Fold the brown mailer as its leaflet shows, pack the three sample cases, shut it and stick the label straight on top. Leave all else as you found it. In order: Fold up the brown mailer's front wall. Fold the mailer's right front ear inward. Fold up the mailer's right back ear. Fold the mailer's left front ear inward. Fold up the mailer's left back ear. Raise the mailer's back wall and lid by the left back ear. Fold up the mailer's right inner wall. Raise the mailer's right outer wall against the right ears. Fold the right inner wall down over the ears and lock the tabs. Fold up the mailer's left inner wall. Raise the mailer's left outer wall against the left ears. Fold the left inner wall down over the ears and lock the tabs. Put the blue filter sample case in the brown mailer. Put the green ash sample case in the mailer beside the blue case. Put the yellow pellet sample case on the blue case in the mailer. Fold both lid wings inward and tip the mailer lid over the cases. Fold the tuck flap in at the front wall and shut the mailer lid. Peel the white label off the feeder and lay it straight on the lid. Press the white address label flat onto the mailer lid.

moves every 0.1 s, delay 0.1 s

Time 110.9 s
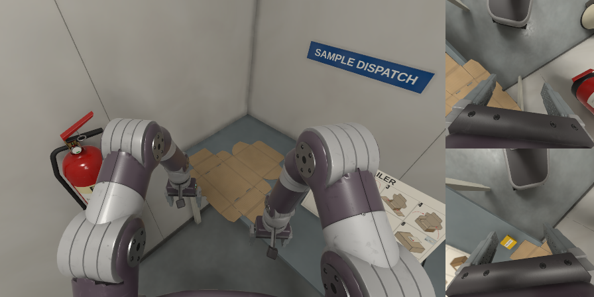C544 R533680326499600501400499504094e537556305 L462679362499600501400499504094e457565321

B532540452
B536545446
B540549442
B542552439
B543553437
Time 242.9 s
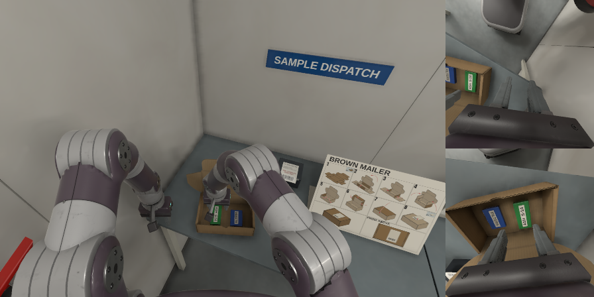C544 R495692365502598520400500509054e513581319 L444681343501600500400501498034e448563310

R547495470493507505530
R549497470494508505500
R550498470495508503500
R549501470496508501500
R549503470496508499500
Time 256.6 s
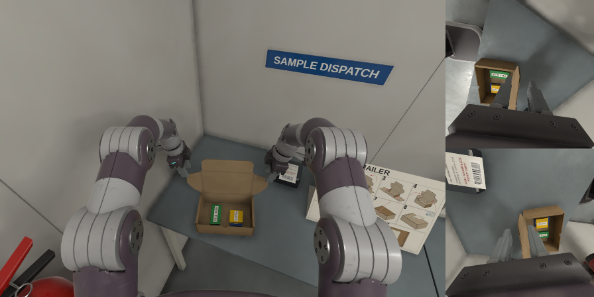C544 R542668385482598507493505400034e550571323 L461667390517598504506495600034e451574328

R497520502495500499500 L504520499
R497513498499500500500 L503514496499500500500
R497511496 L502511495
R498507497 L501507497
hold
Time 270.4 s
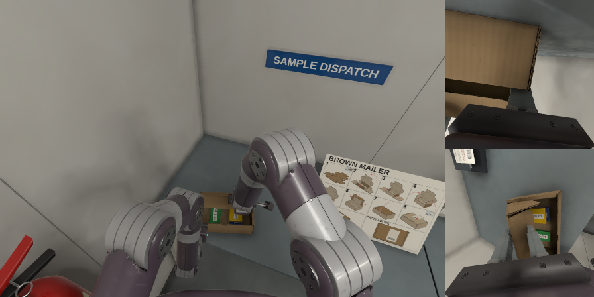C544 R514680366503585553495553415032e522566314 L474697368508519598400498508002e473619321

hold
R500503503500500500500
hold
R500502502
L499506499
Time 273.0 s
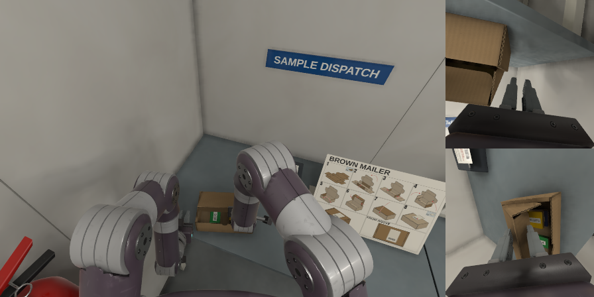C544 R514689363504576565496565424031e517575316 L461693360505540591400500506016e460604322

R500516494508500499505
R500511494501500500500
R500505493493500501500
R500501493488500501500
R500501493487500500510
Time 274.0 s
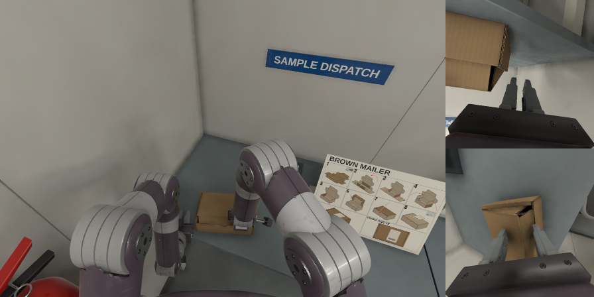C544 R514695356502590543495543410052e519575317 L461693360505540591400500506016e460604322

R500511494495500500500
R500513495
R500513496
R500512497499500500500
R500509498498500500500
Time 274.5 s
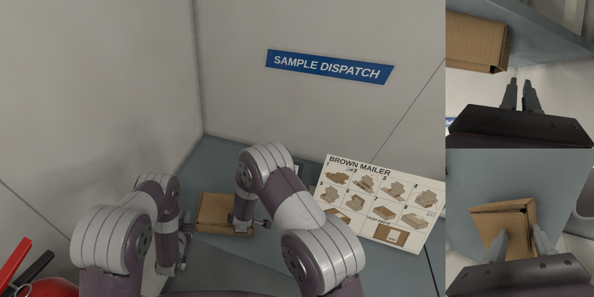C544 R514701353502593537495538407053e518578319 L461693360505540591400500506016e460604322

R501507499
R501505499
R501503499500500500503
hold
hold
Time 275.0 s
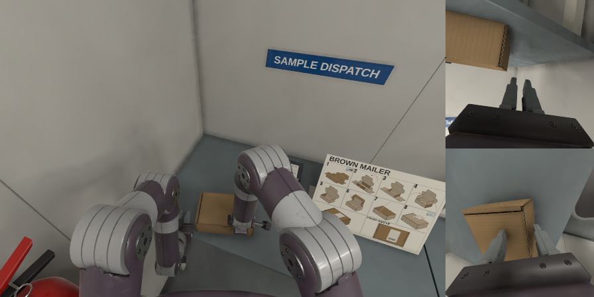C544 R514703354502593536495537407056e518581320 L461693360505540591400500506016e461604322

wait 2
R499484496501501501500 L503496504496503505484
R497466494504502502500 L505494508493506511500
R499454497507502501500 L506492508492508513500
R505455503510502499500 L506492507491509513500
R516470514512503498500 L506492508491510513500
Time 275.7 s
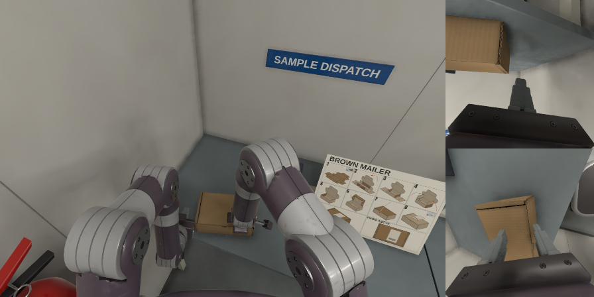C544 R513692352501591541493541409055e519571314 L463692362506548587402488514000e461596322

R526488524514505497485 L505492509491510513500
R533499530516507495500 L506492510491510513500
R535503532517508494500 L506492509492510512500
R537503531516509494500 L506492508492511512500
R537503530516509493500 L506492508492511512500
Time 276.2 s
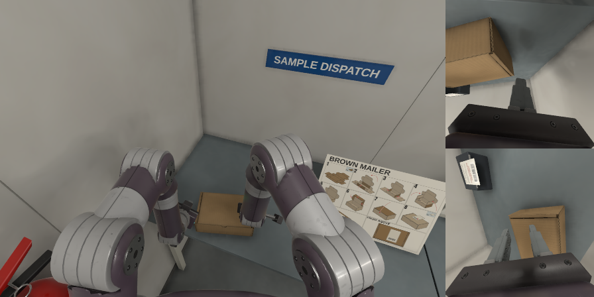C544 R526685364512577562488563423040e524572316 L465688367508563577411469534000e461583320

R537502531516509493500 L506492508492511511500
R537503531516510493500 L506492508492511511500
R537503530516510492500 L505492508491512511500
R537503529515510492500 L505492508491513510500
R537502529515510493500 L505491508492513509500
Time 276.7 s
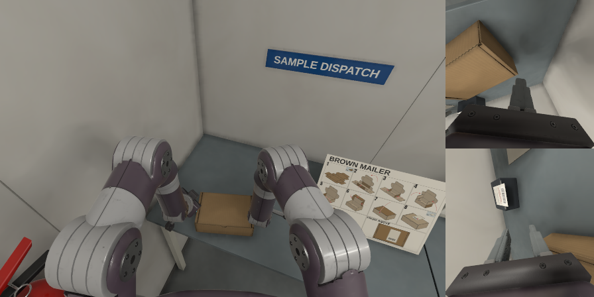C544 R545688381532556577486583446040e529587326 L468684372508576565429459557000e461573318

R537502528515511493500 L506491508492513509500
R535502527515511493500 L506491508492513509500
R532501524514510493500 L505492508493512508500
R521500515509507496500 L503495504496508505500
R509499506
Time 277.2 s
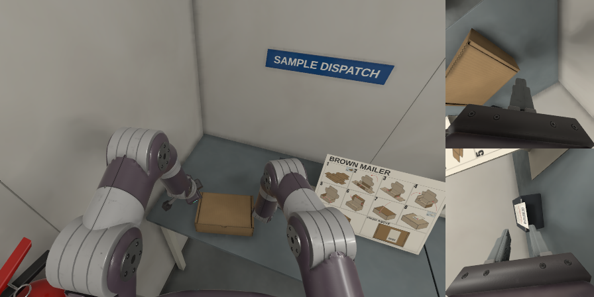C544 R564690396552531580489595471040e536605332 L471680377508586551452459578000e461568317

R503498501
R501498499501500499500 L500499498500500500500
hold
hold
hold
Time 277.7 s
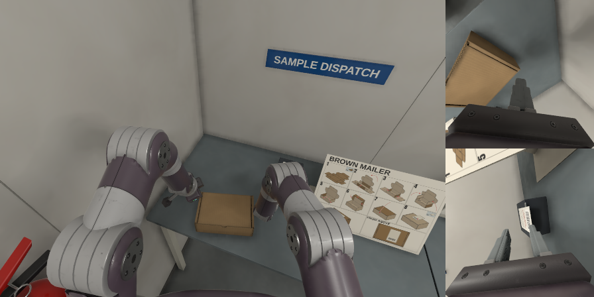C544 R566689398554527580490596475040e537608333 L471679377508586550456459580000e461567318

hold
R500499499
hold
hold
R500499498
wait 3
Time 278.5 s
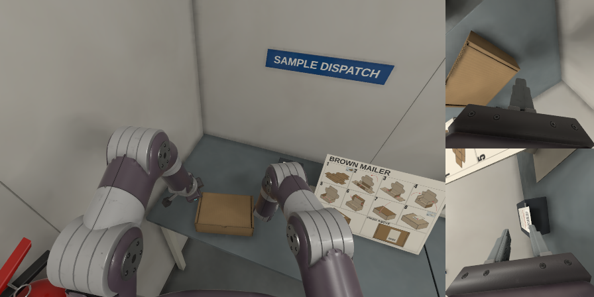C544 R566690397554527580490596475040e537608332 L471679377508587549456459580000e461567317

R505511503
R509522506
R510521509
R509512510
R509506511
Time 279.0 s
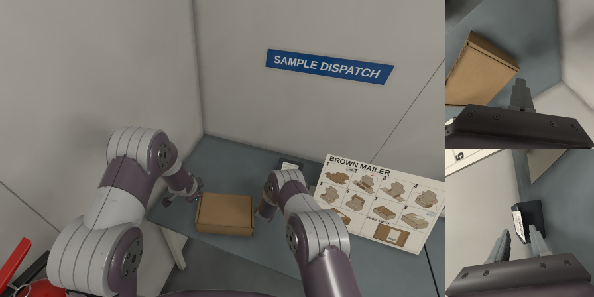C544 R570697401554527580490596475040e539615333 L471679377508587549456459580000e461567317

R508504510
R506502508
R504501505
R502500502
hold
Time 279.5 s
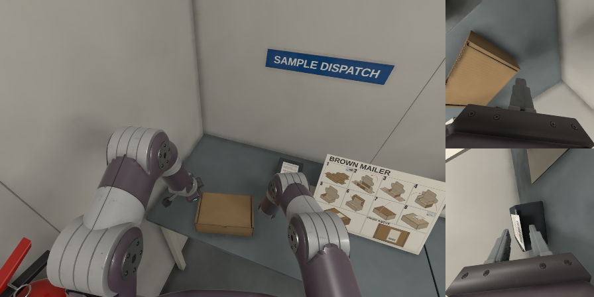C544 R573699405554527580490596475040e542619334 L471679377508586549456459580000e461567317

hold
R500499499500500500460
hold
hold
hold
R499503499
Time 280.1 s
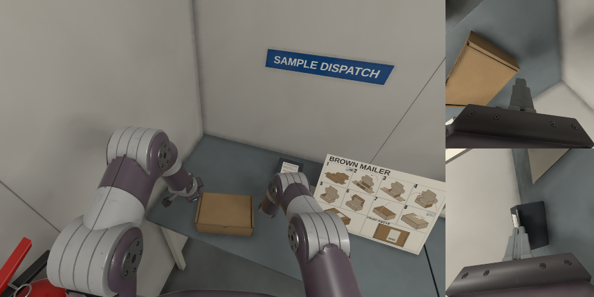C544 R573698406554526580490596476001e543619334 L471679377508586550456459579000e461567318

hold
hold
hold
R499488499
R498473498
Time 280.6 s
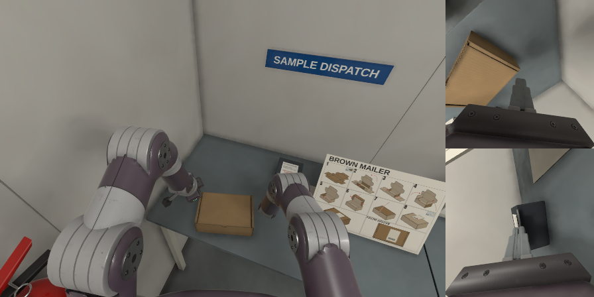C544 R573698406554525580490597476000e543620334 L471679377508586550456459579000e461567318

R493468494
R486474488500499499500
R474484480500498497500
R463493473500497496500
R458496469501497497500
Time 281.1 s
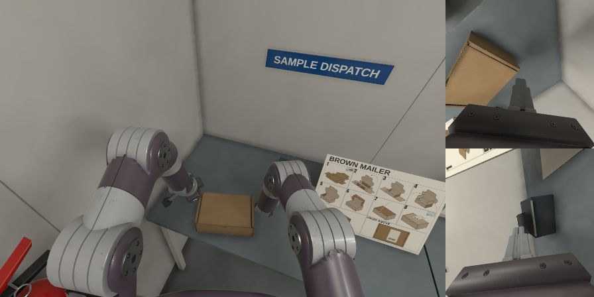C544 R565686400553526581493596474000e538606333 L471679377508586550456459579000e461567318

R457497468502497497500
R457497468502496497500
R456498467502495498500
R456497468503495499500
R456498468503495499500
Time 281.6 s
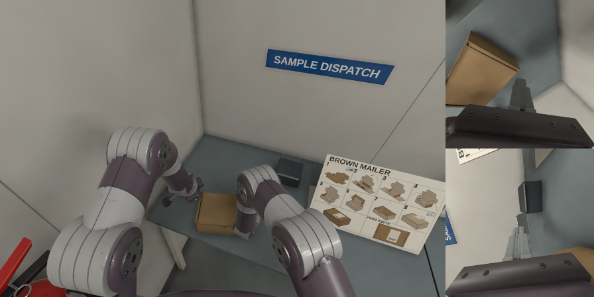C544 R542685383548521585499597477000e519605326 L471679377508587549456459580000e462567318

R456498468503494499500
R456498468504493500500
R456497468504493501500
R456498469504493502500
R457498470504492503500
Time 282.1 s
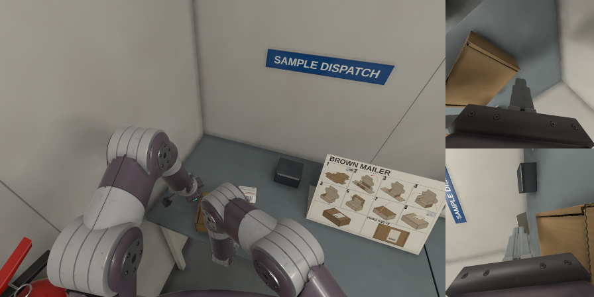C544 R519684366537516591501598482000e499606313 L471679377508587549455459580000e462567318

R461498472503492503500
R475498481502495502500
R490499492
R498500498
R499500499
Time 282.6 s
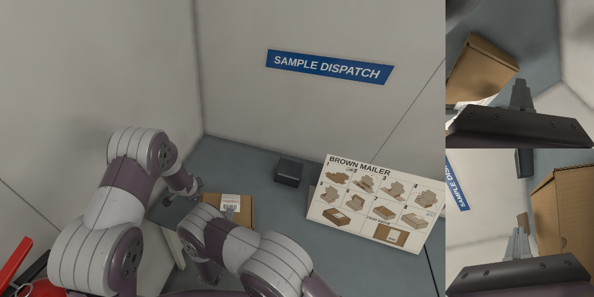C544 R505684357529514595499599486000e488608302 L471679378508586549455459579000e462567318

hold
R500499498
hold
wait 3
R502499499
L501499500
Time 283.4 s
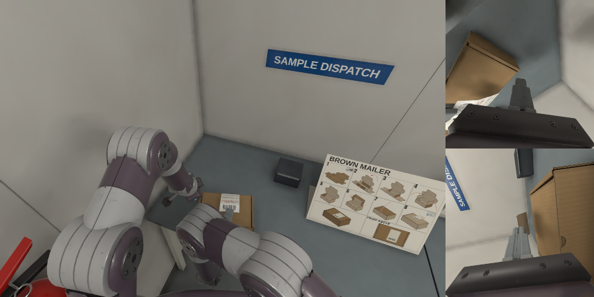C544 R504684357529514595499599486000e488608301 L471679377508587549455459580000e462567318

hold
hold
L501499499
hold
R501503499 L513503499500500499500
R501511498 L535509501501501496500
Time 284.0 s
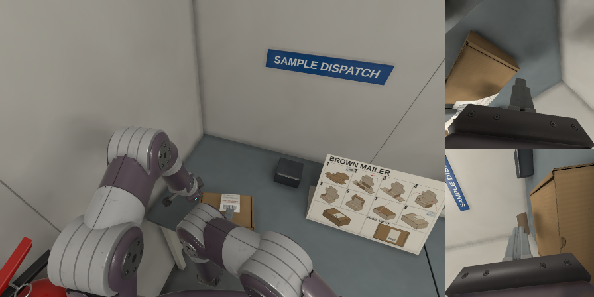C544 R505684357529514595499599486000e488608301 L472679378508586549455459579000e462568318

R501516498 L551513503502502494500
R501517498 L557514503502502493500
R500516498 L556515502501502493500
R500514498 L552515502501502493500
R500510499 L542518501500502495500
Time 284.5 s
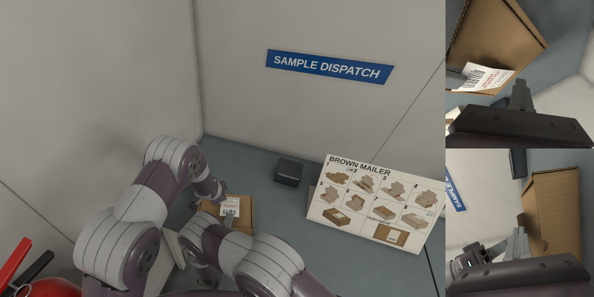C544 R504693356529513595499599486000e487616301 L498687379519584551453462580000e474576320

L527522499498502497500
L514521498497501499500
L506515499
L502510499
L500507499
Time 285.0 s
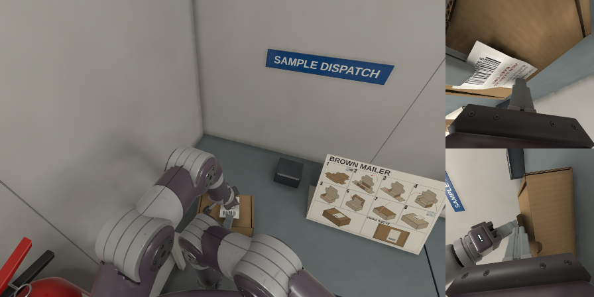C544 R505695356529514595499599486000e487618301 L508697380522585548454466582000e482586323

L500506499
hold
R501500498500501500510
R501500498500501500509
hold
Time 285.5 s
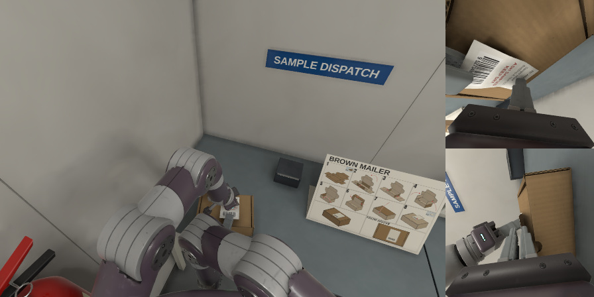C544 R505695357529514595498599486010e487618301 L508698380523585548453466582000e482587324

hold
R499498497
R497497491
R496497486
R495497484
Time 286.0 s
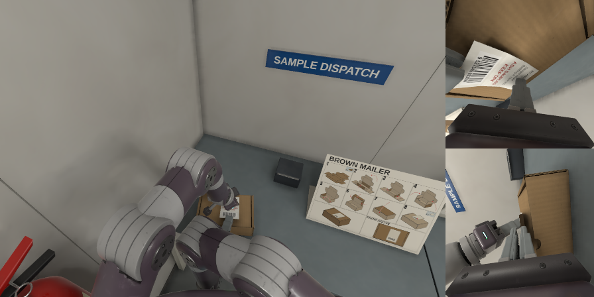C544 R504694354529514595499599486009e486618300 L508698380523585548453466582000e482587324

R504497489500499500500 L500502498
R519496498499497500500 L500497498
R531491505498496501500 L499495490498500501500
R538484507497496502500 L499495478497500501500
R541477507497496502500 L499499474496501501500
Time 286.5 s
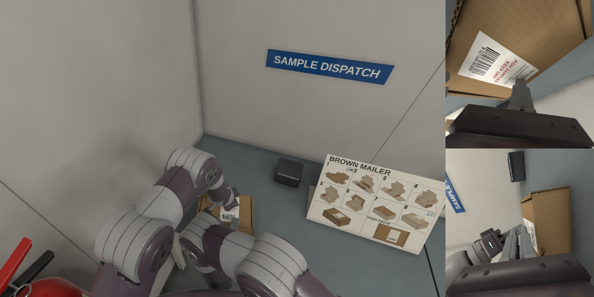C544 R512691352525516595498599484009e488615300 L508697377522586547454467582000e482586323

R541473507497495501500 L499504483496501501500
R541475507497495501500 L500507493497500501500
R541478508497495501500 L500506498498500501500
R541482508497496501540 L500501499
R541486507498496502540 L500496498
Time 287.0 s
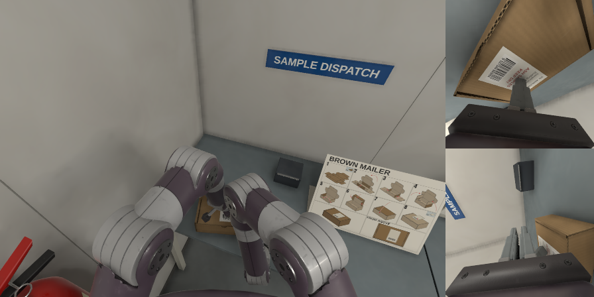C544 R534679356516523596498597477011e512602317 L507698372521588542455471584000e483584322

R538489507498495502526 L499494489499500500500
R535491506498495501500 L498495475497500500500
R525493503499497501500 L497499472496500501500
R511496500 L498504482496500502500
R502498500500499500500 L499507493496500501500
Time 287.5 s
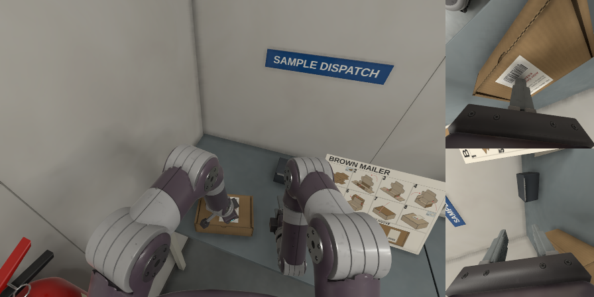C544 R551675359509527596497596473052e544594325 L506697363520590538455474585000e482581319

L499506498
L499503499
L499503499
Re501500500 Le503501505
hold
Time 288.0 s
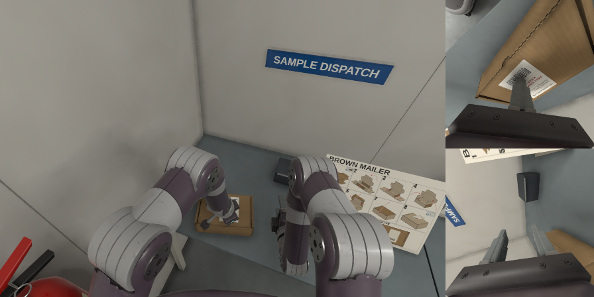C544 R551674360508527596498596473052e547594325 L507699362520591536455476586000e483582319

hold
hold
hold
R499499500
R497500500
hold
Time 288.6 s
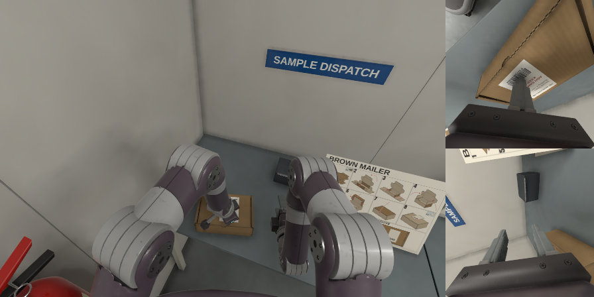C544 R551674360508527596497596473052e546594325 L506699362520591536455476586000e484581320

hold
hold
L491484501503500500540
L481468503505500500540
R499498499 L468464505506499501532
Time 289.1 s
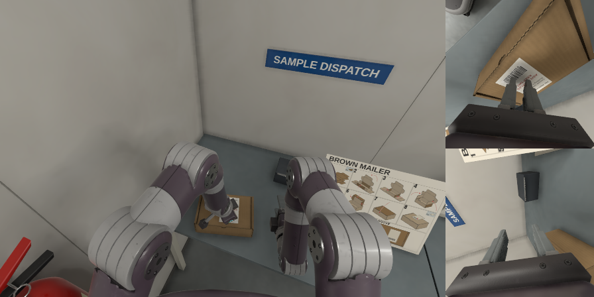C544 R550675360508527596497596473052e545594324 L504694362520590538455474586033e482579319

L458470506506498503500
L453473508506498504500
L452474509505499505500
L452475509505498506500
L453475509505498506500
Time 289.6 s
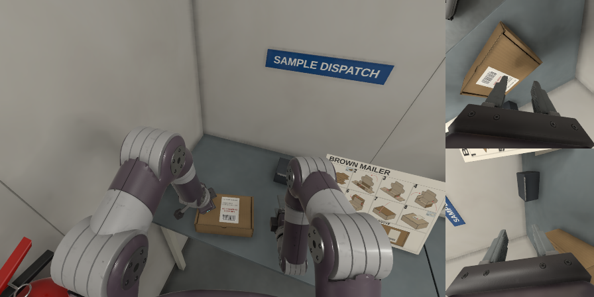C544 R551675360508527596498596473052e546594324 L482679366514587547455463582050e469566315

L454475508504498506500
L458477507504498506500
L472485505
L486493502501499502500
L495497500
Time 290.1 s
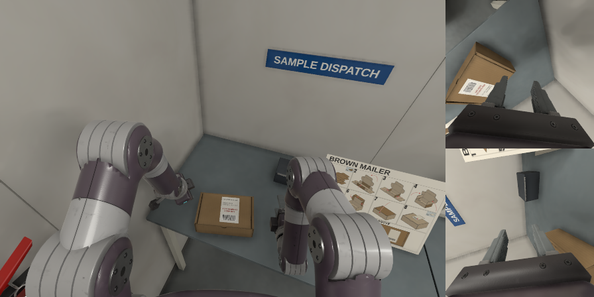C544 R551674360508527596498596473052e546594325 L464670370506585552457455578050e458558310

L498498500
hold
hold
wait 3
L499499498
hold
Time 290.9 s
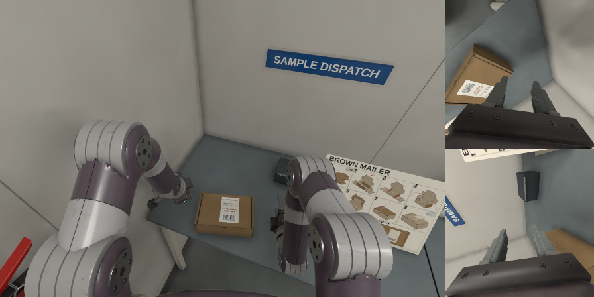C544 R551675360508527596498596473052e546594324 L462669370505585553457454578050e457558310

hold
hold
hold
hold
hold
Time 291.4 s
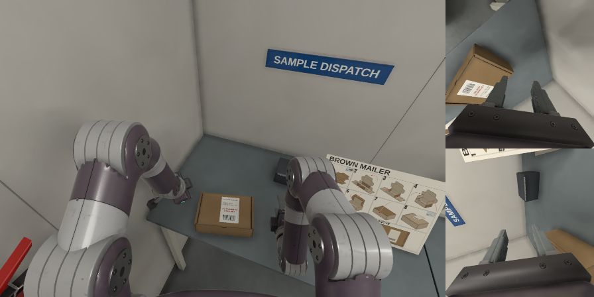C544 R551675360508527596498596473052e546594324 L462669370505585553457454578050e457558310

hold
hold
hold
hold
hold
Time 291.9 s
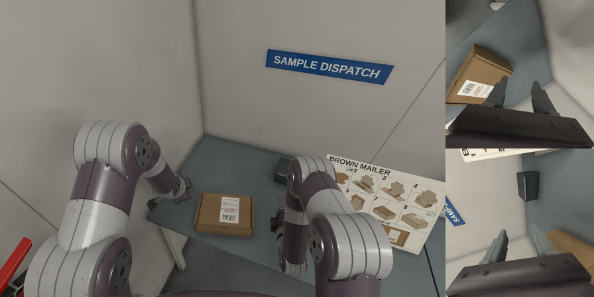C544 R551675360508527596498596473052e546594324 L462669370505585553457454578050e457558310

done
